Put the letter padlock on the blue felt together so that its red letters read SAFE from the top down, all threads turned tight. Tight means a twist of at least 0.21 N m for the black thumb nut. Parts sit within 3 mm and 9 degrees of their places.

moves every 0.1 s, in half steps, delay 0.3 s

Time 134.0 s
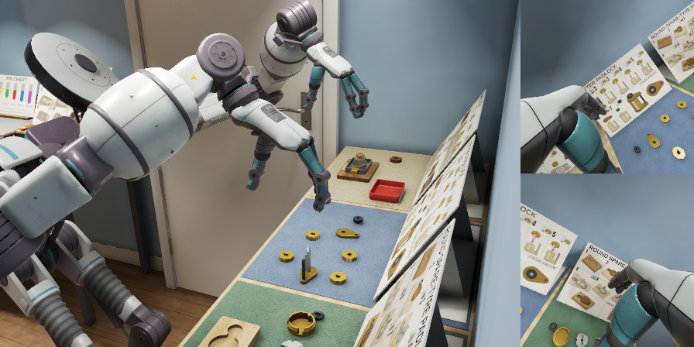C523 R506598460501600500585499447119t521486652i530630654m506630655e395591417 L542598580500600500415500553119t521514652i530370654m506370654e494610683

hold
L500502500
R500502500e497498499 Le498496504
Re497494499 Le494490506
Re495490499 L500500500e492486510
Re493486497 L500502500e490484511
Re493486497 Le487480513
R502504499e492484498 Le488474514
Re492484498 Le486476515
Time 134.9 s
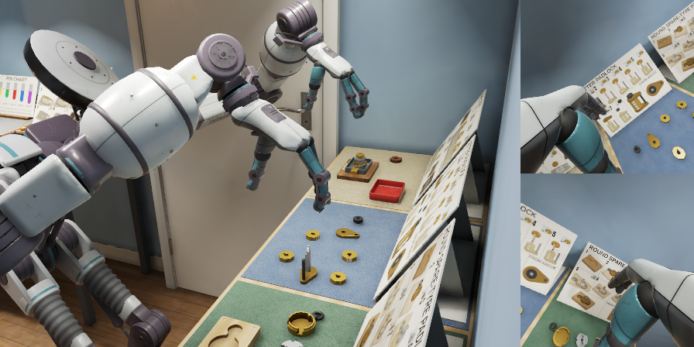C523 R506598460501600500585499447119t521486652i530630654m506630655e394589416 L542598580500600500415500553119t521514652i530370654m506370654e493608685

Re492484498 Le488478514
R500498500e492482498 Le488478512
Re495484499 Le488478512
Re495484499 Le488476512
Re495482499 Le488474512
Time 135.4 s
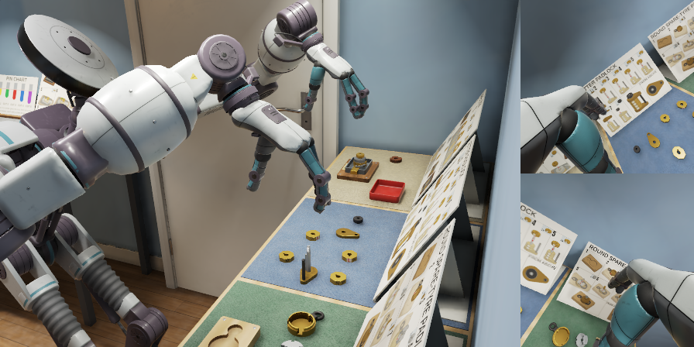C523 R506598460501600500585499447119t521486652i530630654m506630655e392584416 L542598580500600500415500553119t521514652i530370654m506370654e489601689

Re492478498 Le485470514
R500500500e490474499 Le484466516
Re492478498 Le487470513
R500498500e493480500 L500498500e488472512
Re493482500 Le492474510
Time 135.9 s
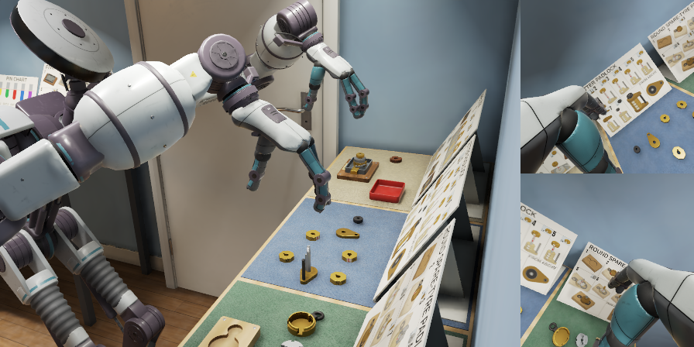C523 R506598460501600500585499447119t521486652i530630654m506630655e390579415 L542598580500600500415500553119t521514652i530370654m506370654e486594692

Re497488499 Le495484508
R500498500 L498498501
hold
hold
hold
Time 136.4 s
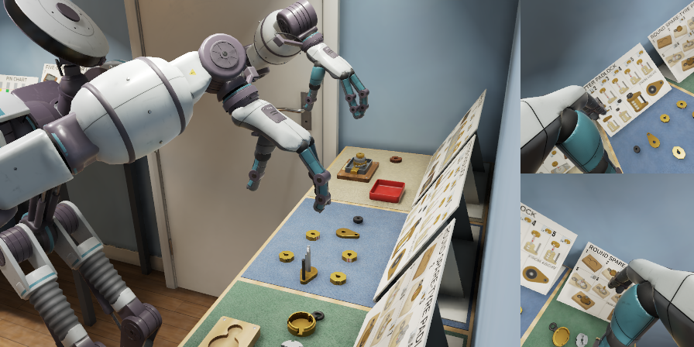C523 R506598460501600500585499447119t521486652i530630654m506630655e389575415 L542598579500600500415500553119t521514652i530370654m506370654e484588694

hold
hold
L501500502
R500500500 L505502509
L511508519502500499500e488496512
L519516535503502498500e479494524
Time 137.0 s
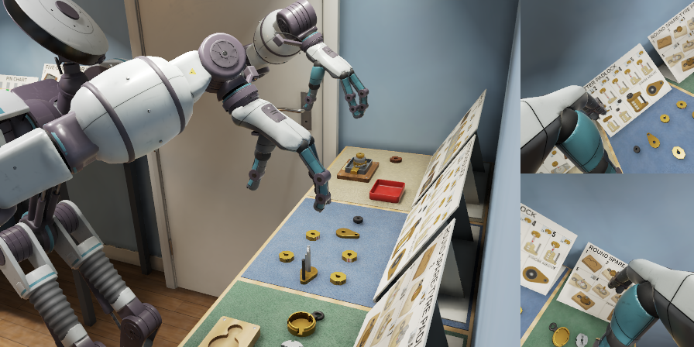C523 R506598460501600500585499447119t521486652i530630654m506630655e389575415 L542598580500600500415500553119t521514652i530370654m506370654e484589694

L525524550504502500500
L528534567503502501500
L533542578503502501500
L534548589502502499500
L531556595502504499500
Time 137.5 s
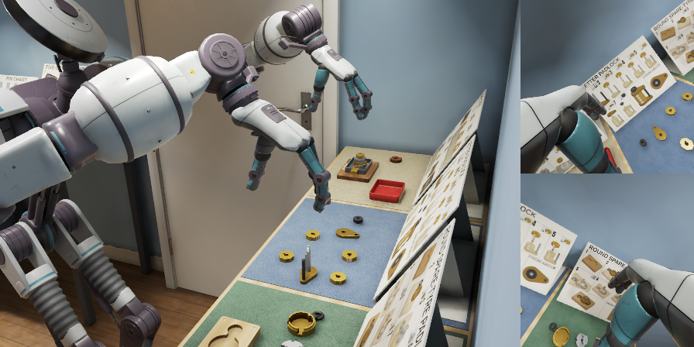C523 R506598460501600500585499447119t521486652i530630654m506630655e389575415 L547603590500600502416499555119t521514652i530370654m506370654e478589700

L526562599e435510550
L521568594498502501500
L517570588
L514566578497502499500
L508562565496502500500
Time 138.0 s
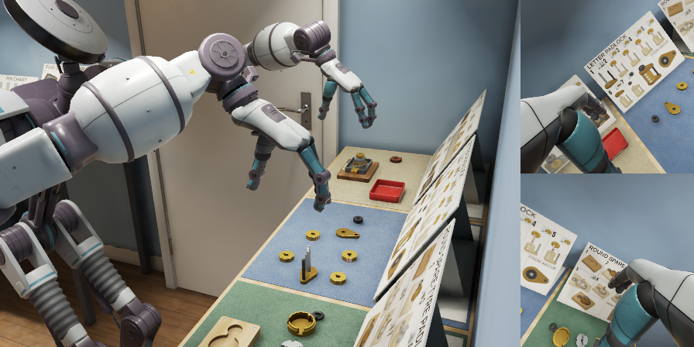C523 R506599460501600500585499447119t521486652i530630654m506630655e389576415 L555619615500600503418498557119t521514652i530370654m506370654e461591713

L505552551496502500500
L502538534
L500524519
L501510506
hold
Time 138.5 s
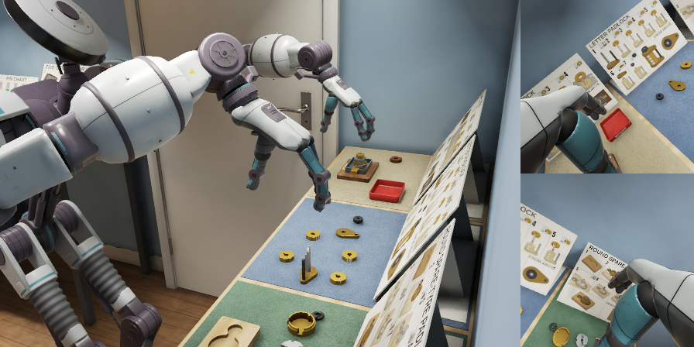C523 R506598460501600500585499447119t521486652i530630654m506630655e389575415 L557634632500600500419500558119t521514652i530370654m506370654e450589720

hold
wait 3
L500498500
hold
hold
hold
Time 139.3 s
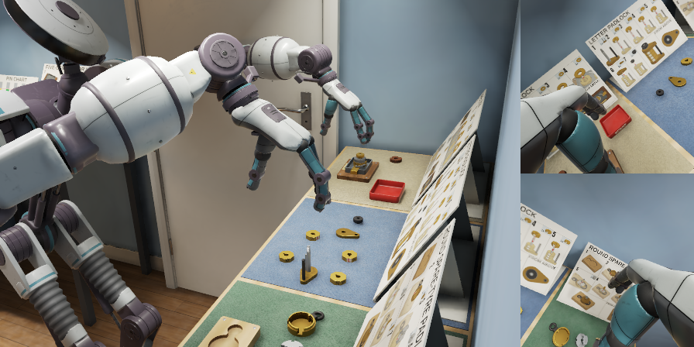C523 R506598460501600500585499447119t521486652i530630654m506630655e389575415 L557635632500600500419500558119t521514652i530370654m506370654e449589720

R499502503
R501520518498496501500
R504552546498488501500
R503584580498480501500
R496606607498472501500
R487614624498468501500
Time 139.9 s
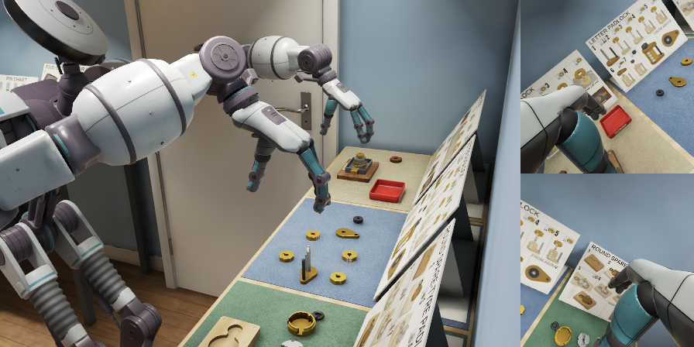C523 R506603465500600499587499450119t521486652i530630654m506630655e391578416 L557635632500600500419500558119t521514652i530370654m506370654e449589720

R479608624500468500500
R475588610504472500500e527566514
R476562582504480500500
R483532542503490501500
R495510515503496501500
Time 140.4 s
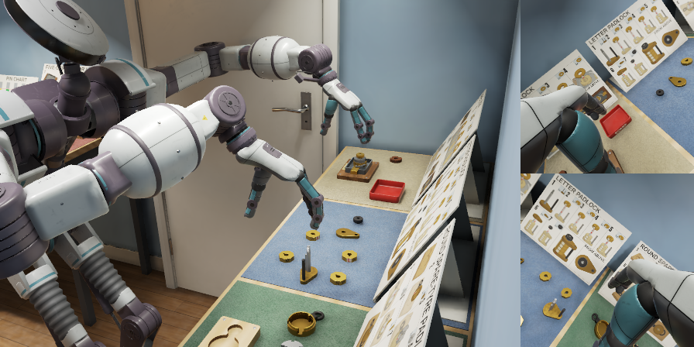C523 R501632497500600499597500477119t521486652i530630654m506630655e399594419 L557635632500600500419500558119t521514652i530370654m506370654e449589720

R499502503
hold
hold
hold
Ri498500500m500484500
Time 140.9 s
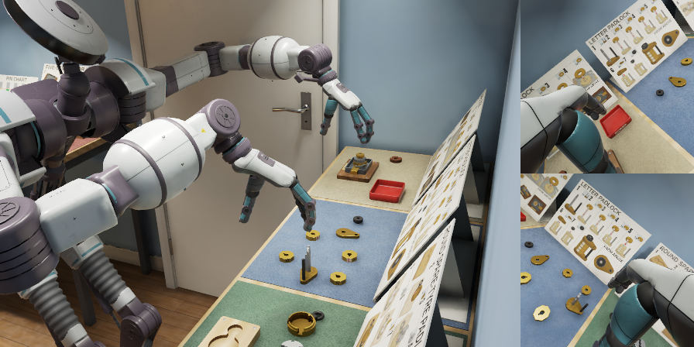C523 R500635501500600500598500480119t521486652i530630654m506630655e400597419 L557635632500600500419500558119t521514652i530370654m506370654e449589720

Ri495500500m500452488
Ri493500499m502431459
Ri494500499m503445442
Rm503473453
hold
hold
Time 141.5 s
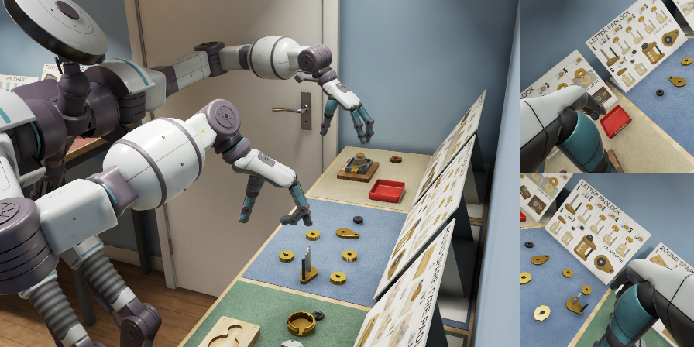C523 R500635501500600500598500480088t521486652i523629653m507561616e400597419 L557635632500600500419500558119t521514652i530370654m506370654e449589720

Rm500500498
hold
R499506503498502497500t500502501i500490502
R496522509494506490500t500506501i500487502
R495544519486512480500t500509501i500485501
R492564530474522469500t500511501i500488500
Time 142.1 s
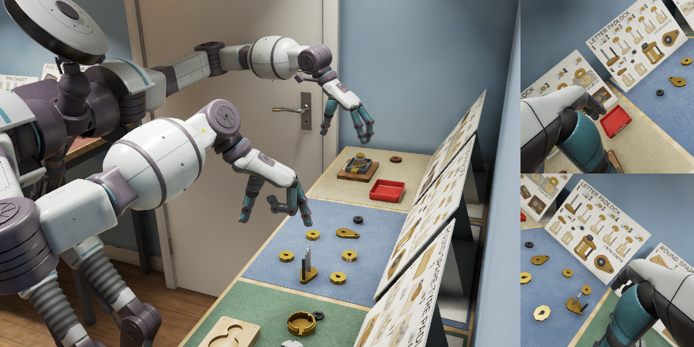C523 R500635501500600500598500480085t521486652i522629653m509554593e400597419 L557635632500600500419500558119t521514652i530370654m506370654e449589720

R491576536466530458500t500511501i500489500
R489580537459532455500i500490496e576550557
R491574531463528461500t499504499i500490491e575548563
R494560522476516475500t500506499i502490486e552536548
R498542508487508489500t500509500i501496492
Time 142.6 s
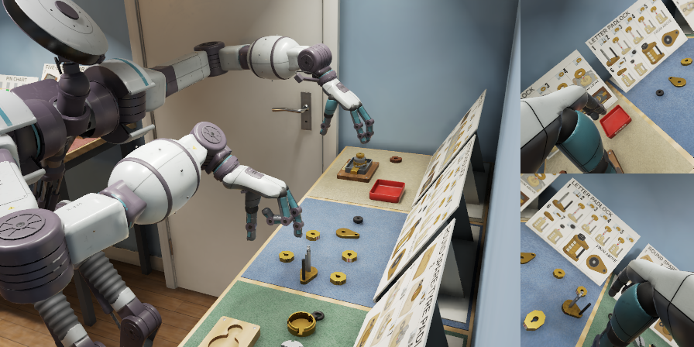C523 R499649506524595479589470466060t522501654i522607654m509554593e410608427 L557635632500600501419500558119t521514652i530370654m506370654e449589720

R497522499t500509498i501496492 L497498499
Rt500509493i501497494
Rt502510486
Rt502510484i500501500
Rt501510497i501496499m500500499
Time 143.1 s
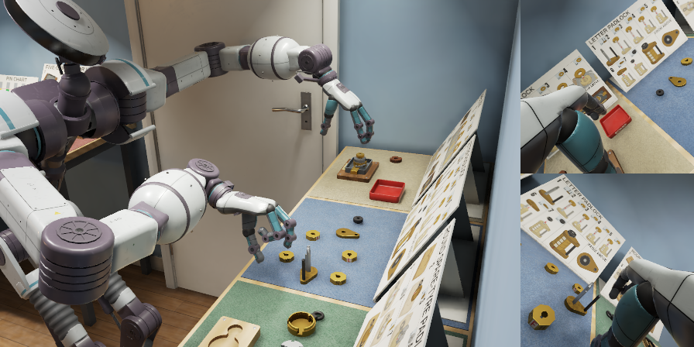C523 R499660509535585462579451463042t522512653i524594639m509554593e417614433 L557635632500600500419500558119t521514652i530370654m506370654e449589720

Rt499497504i500500499m499500500
R503494501t500500496i500500499m500500501
R512480500498496501500m500500501
R529472501497484502500
R556480504494464506500t501500497e481456476
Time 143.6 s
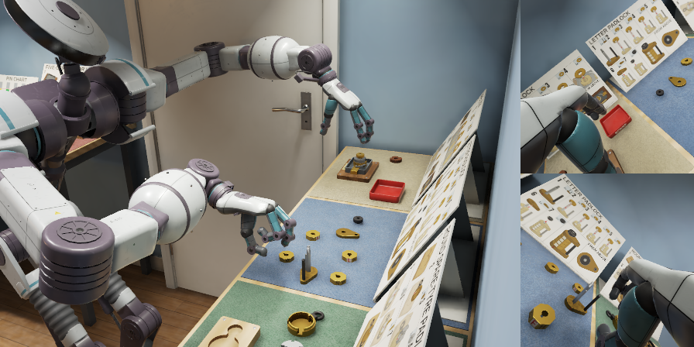C523 R499660509535585462579451463031t523521642i524592635m508554593e417614434 L557635632500600500419500558119t521514652i530370654m506370654e449589720

R576492506491446508500e469460467
R587498506488434507500t500500499e459468462
R591502504486428508500e462464467
R591500504487426505500e471452475
R590502507488426503500e484448484
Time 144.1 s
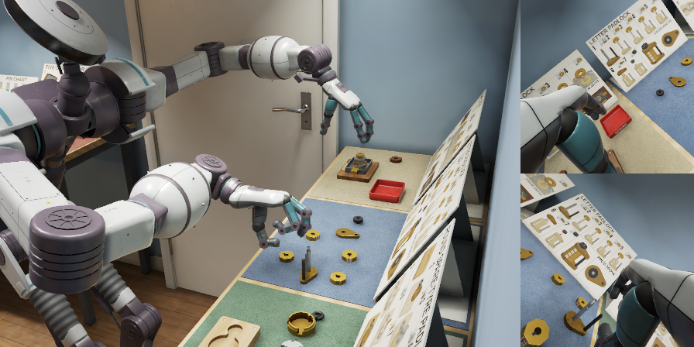C523 R512656511541585467588454491030t524523634i524593636m508554593e413605429 L557635632500600500419500558119t521514652i530370654m506370654e449589720

R587504506486426499500e503442501
R586506504486428497500e518436515
R586506507488432495500e536428532
R586508507490434494500e557420557
R591516509490434492500e579434581
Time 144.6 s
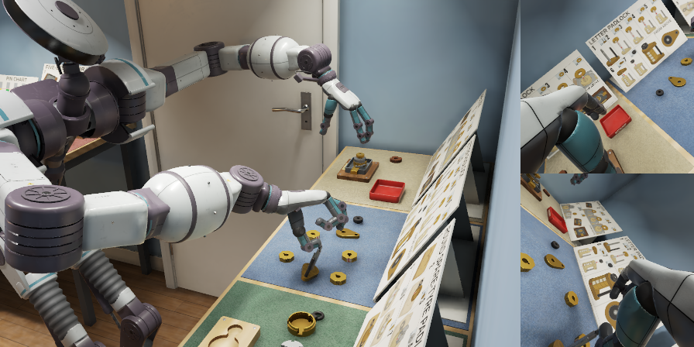C523 R536657513554583484575462554030t524523634i524593636m508554593e413589428 L557635632500600500419500558119t521514652i530370654m506370654e449589720

R583520507491444493500e576468581 Le500500500
R560532506495468496500e555510558
R534526503497488499500
R513514499500496500500
hold
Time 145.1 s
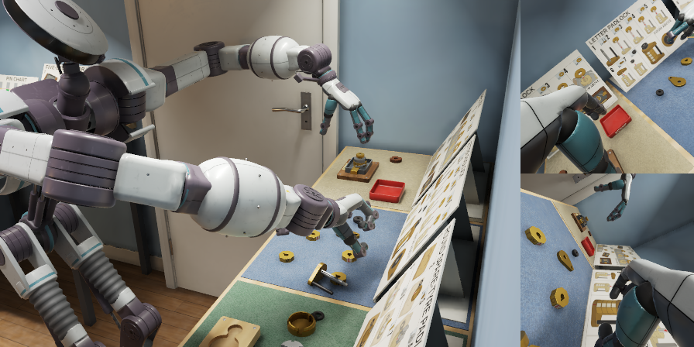C523 R560662516560579509532466589030t524523634i524593636m508554593e430577445 L557635632500600500419500558119t521514652i530370654m506370654e449588720

hold
hold
hold
hold
R500500500
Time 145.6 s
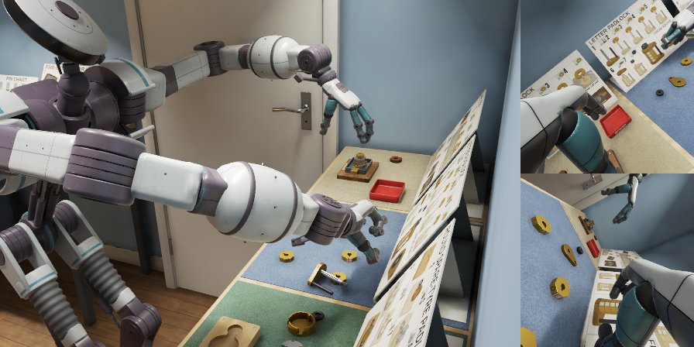C523 R561664516560579510530466589030t524523634i524593636m508554593e432579447 L557635632500600500419500558119t521514652i530370654m506370654e449588720

hold
R501502502
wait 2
R485484495499502503500
R470470488499506510500
R461466477497512527500e492390526
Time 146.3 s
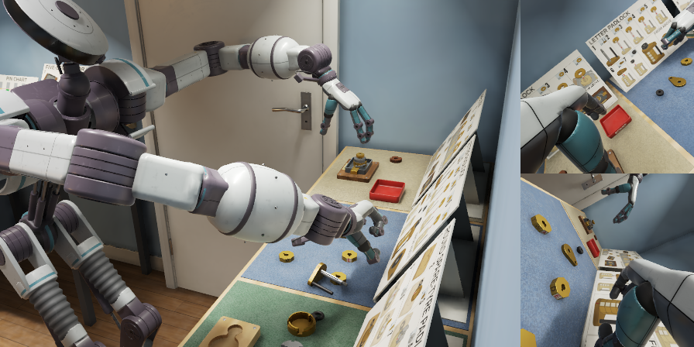C523 R562664516560579510530466589030t524523634i524593636m508554593e432579448 L557635632500600500419500558119t521514652i530370654m506370654e449588720

R457476467495516543500e507364563
R459486459496520551500e513372581
R462496453497522553500e515402580
R464504447499522554500e518434573
R465506444502520550500e513468546
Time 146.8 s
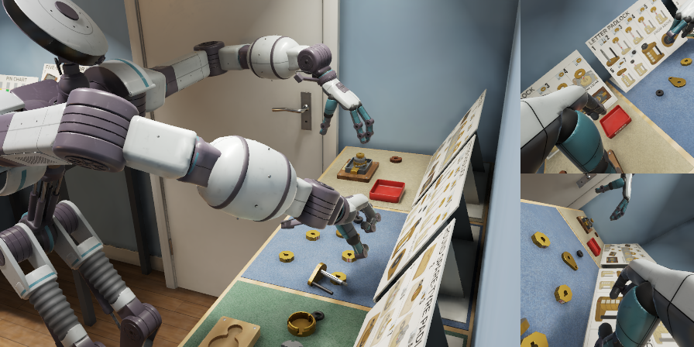C523 R552659510542591503545476586030t524523634i524593636m508554593e431554456 L557634632500600500419500558119t521514652i530370654m506370654e449588720

R468506449501516537500e503490512
R473506458499510522500e495500491
R483504475499504510500e495500491
R493502492
hold
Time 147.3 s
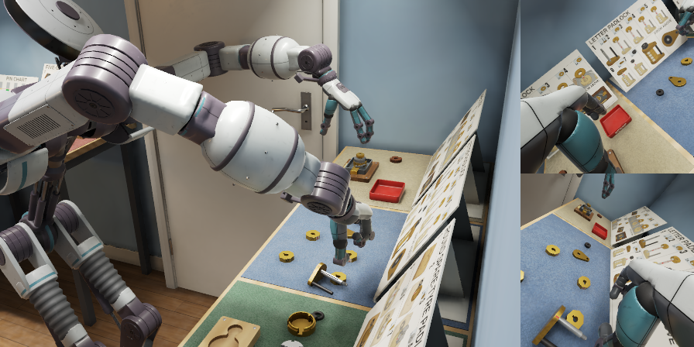C523 R541660496503600500565498576030t524523634i524593636m508554593e432546463 L557635632500600500419500558119t521514652i530370654m506370654e449588720

hold
hold
Rt501498504i499504506
Rt501488514i498516515
Rt499475519i497528517
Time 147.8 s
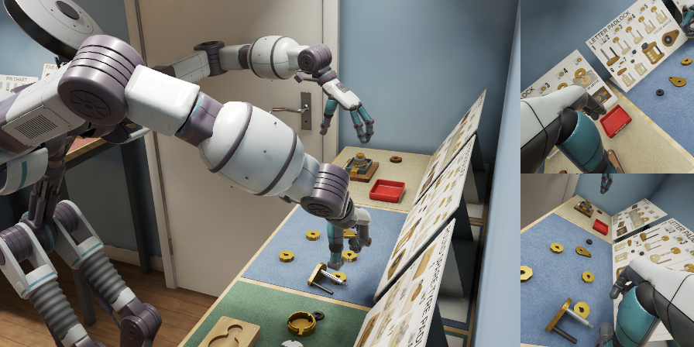C523 R539660495500600499566500575030t524523634i524593636m508554593e432546463 L557635632500600500419500558119t521514652i530370654m506370654e449588720

Rt500469513i499526510
Rt500477505i500519502
Rt498489499
Rt497495499
hold
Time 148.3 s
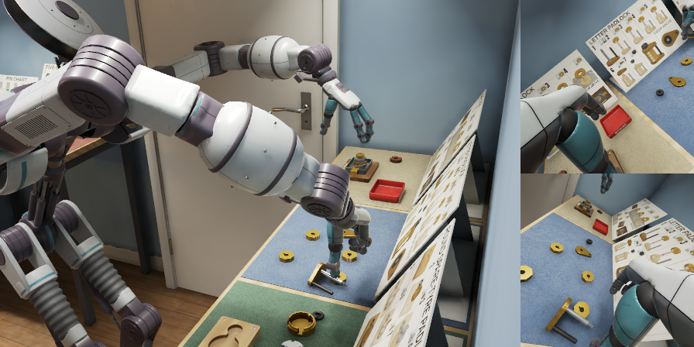C523 R539660495500600499566500576078t524491653i522626653m508554593e432546463 L557635632500600500419500558119t521514652i530370654m506370654e449588720

hold
Rt500506501i500492502
Rt500510501i500488502
Rt500512501i500487501
Rt500511500i500489500e498506492
Rt500510500i500490500
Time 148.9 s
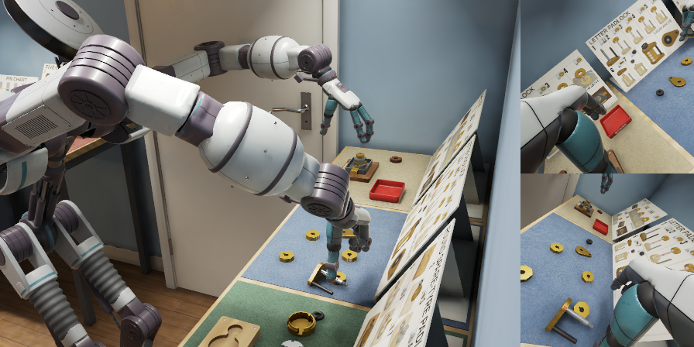C523 R539660495500600499566500576079t522490653i522625654m508554593e432546463 L557635632500600500419500558119t521514652i530370654m506370654e449588720

Rt500511500i500490500
R500500500t500511500i500489500
Rt500511500i500489500
Rt500511500i500489500
Rt500510500i500489500
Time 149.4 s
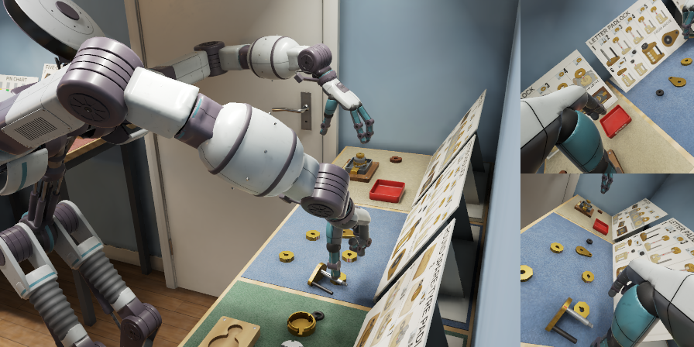C523 R539661494500600499566500576052t522507653i522606655m508554593e431547462 L557635632500600500419500558119t521514652i530370654m506370654e449588720

Rt500510500i501489500
Rt500509500i501489500
Rt500509500i501490500
Rt500509500i500496500
Rt500505500
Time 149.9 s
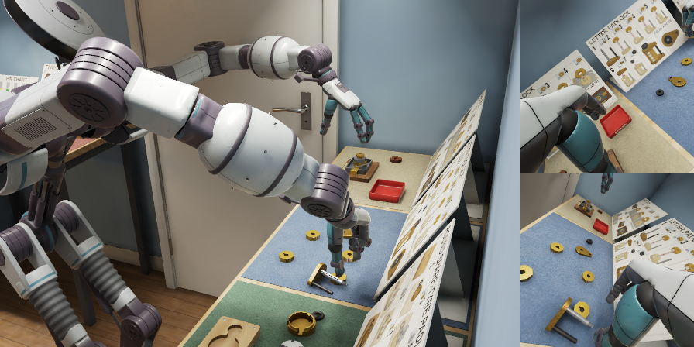C523 R539661494500600499566500576028t522523653i522589655m508554593e431547462 L557635632500600500419500558119t521514652i530370654m506370654e449588720

Rt500502499i500496499m500500499
Rt500499500i500499500
Rt499503500i500498500
Rt500502500
Rt501507499i501494499m500500498
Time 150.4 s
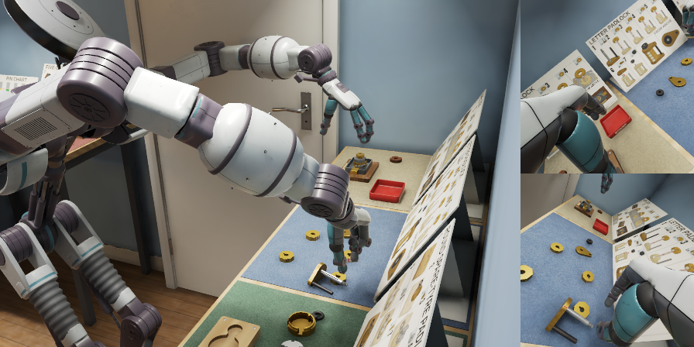C523 R539661494500600499566500576015t522532653i523581654m509554593e431547462 L557635632500600500419500558119t521514652i530370654m506370654e449588720

Rt500501500i500499500m500500501
Rt500502500i500499500m500500501
Rt500505499i500496499m500500498
Rt500499500i500502500m500500501
R500502500t500499501m500500501e498506492
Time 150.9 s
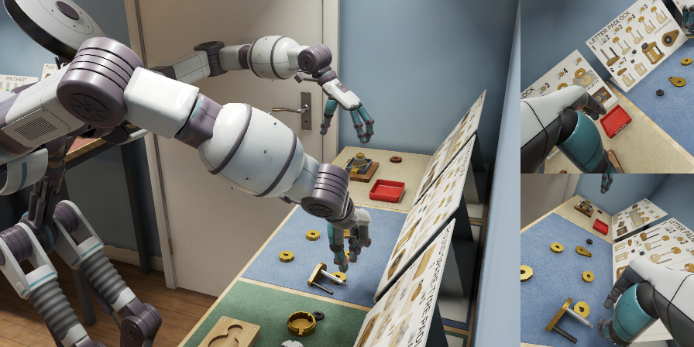C523 R539661494500600499566500576010t522536653i523579654m509554593e431547462 L557635632500600500419500558119t521514652i530370654m506370654e449588720

R499506498i499504501e496512486
R499508498e496512486
R497508499e496512486
R498506501e498510489
R497508499e498512489
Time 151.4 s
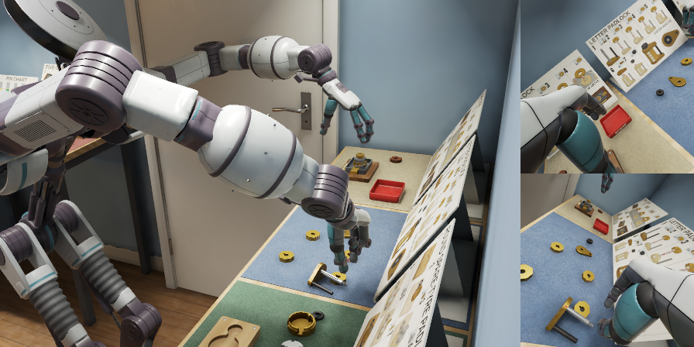C523 R539662494500600499566500576011t522536654i523581655m509554593e431548460 L557635632500600500419500558119t521514652i530370654m506370654e449588720

R500504500e496510489
R499506498e498512489
R499506498e499510491
R497508499e498512489
R498508501e497514488
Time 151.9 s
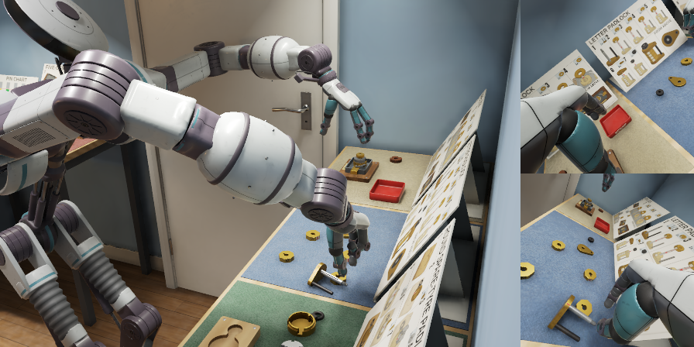C523 R538663494500600499565500576011t522536654i523581655m509554593e430551457 L557635632500600500419500558119t521514652i530370654m506370654e449588720

R498508501501502502500e496512489
R499506498e497510490
R499506498e496512489
R499506498
R498508501
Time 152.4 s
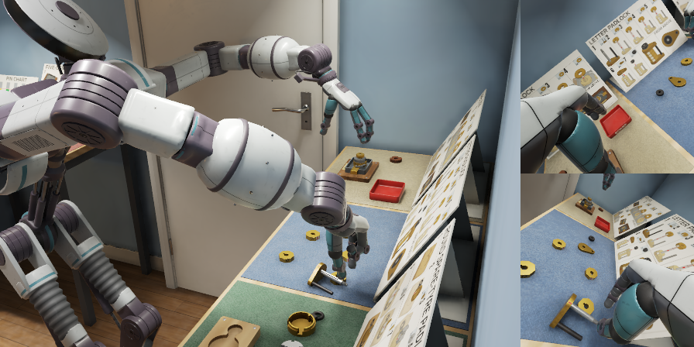C523 R538665494500600500566501575011t522536654i523581655m509554593e430554454 L557635632500600500419500558119t521514652i530370654m506370654e449588720

R498506501e496512489
R498506501
R499506498
R499506498e497516488
R497508499
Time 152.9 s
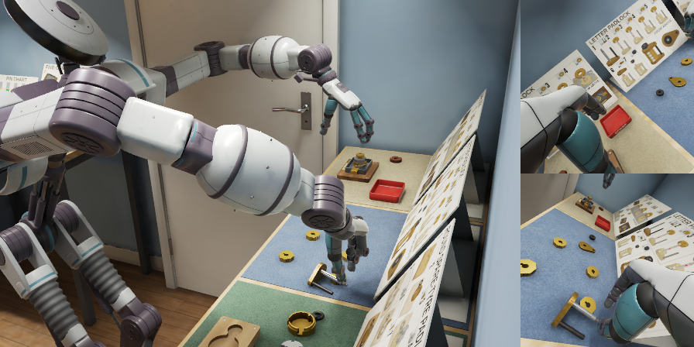C523 R537667494500600500566501575011t522536654i523581655m509554593e429557452 L557635632500600500419500558119t521514652i530370654m506370654e449588720

R497508499
R500506500e497514490
R500506500e496516489
R499508498e496516489
R497506499e496514489
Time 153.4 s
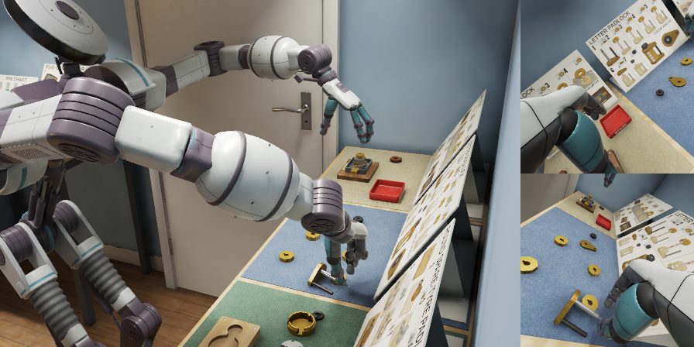C523 R537669494500600499566501575011t522536654i523581655m509554593e428561449 L557635632500600500419500558119t521514652i530370654m506370654e449588720

R497506499e496514489
R499506498e498512492
R500504500e498512492
R498504501e499510494
R500502500e502504499
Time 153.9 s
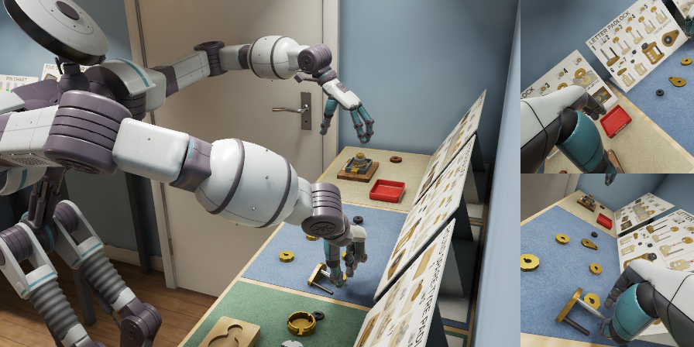C523 R537671494500600499566501575011t522536654i523581655m509554593e427564446 L557635632500600500419500558119t521514652i530370654m506370654e449588720

Re500502500
hold
hold
hold
hold
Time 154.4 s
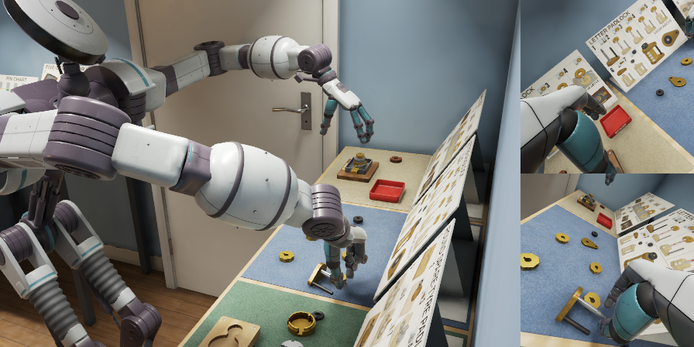C523 R537671494500600500566501575011t522536654i523581655m509554593e427566446 L557635632500600500419500558119t521514652i530370654m506370654e449588720

hold
hold
R498500501
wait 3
R500502500t500502500i500497500
R502506499t500505499m500500499
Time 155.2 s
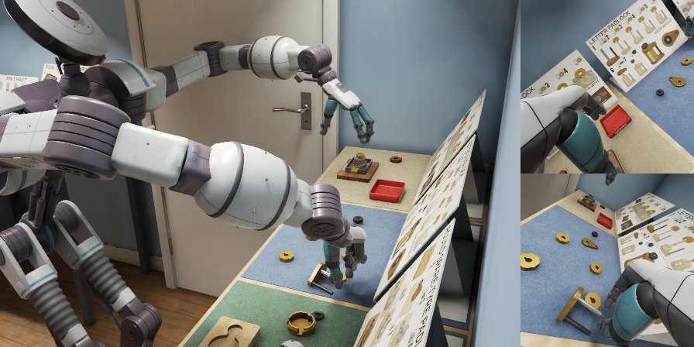C523 R536671494500600499566501575011t522536654i523581655m509554593e427565446 L557635632500600500419500558119t521514652i530370654m506370654e449588720

R502508499t500502500i500499500m499500500
R502508499i500499500m499500500
R501508502m500500501e499514494
R501508502m501500500e496522489
R500508500e498516492
R499510498e501510497
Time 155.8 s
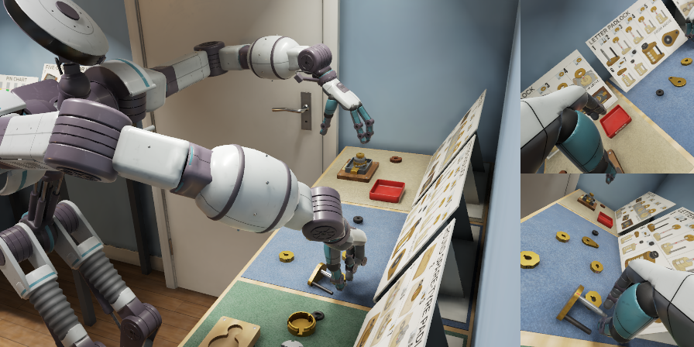C523 R537673494500600499566501575007t522538654i523578655m508554593e427567445 L557635632500600500419500558119t521514652i530370654m506370654e449588720

R502504499e499504498
R498510501e499506498
R500506500e499504498
R500506500e503504501
R500510500e503506501 Le500504500
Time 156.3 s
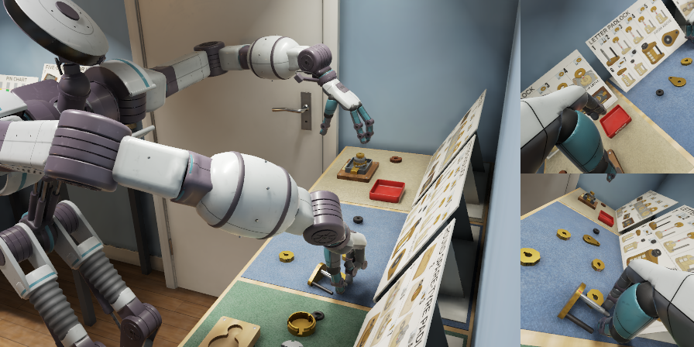C523 R537675494500600499566501575007t521538654i523578655m509554593e427571444 L557635632500600500419500558119t521514652i530370654m506370654e449588720

R500500500
hold
hold
hold
hold
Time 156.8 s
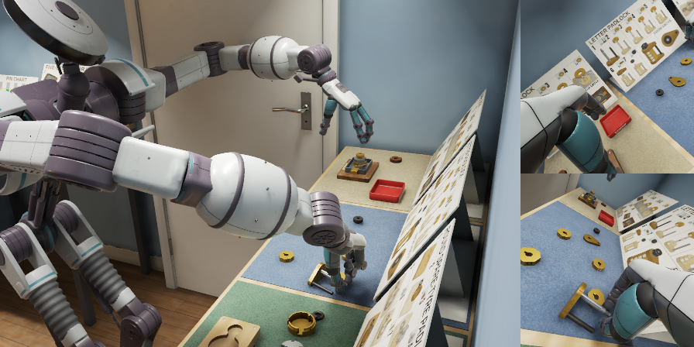C523 R537675494500600499566501575007t521538654i523578655m509554593e427570444 L557635632500600500419500558119t521514652i530370654m506370654e449589720

hold
R502498499502502499500
Rt500503500i500499500
R502498499t500506500i501495500
hold
Rt500506500i501495500
R500500500t499505500i500495500
